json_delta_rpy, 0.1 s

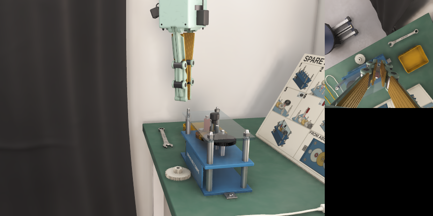R 708 -556 187, 0 0 -100, 79 -61 0, 12. Base. Camera -143 -348 370, 95 -17 -25, -18 -98 0

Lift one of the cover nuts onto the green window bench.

{"arm": {"position": {"x": 0.0, "y": 4.3, "z": -0.2}, "rotation": {"roll": 0.2, "pitch": 0.0, "yaw": -8.6}, "grip": 0.00}}
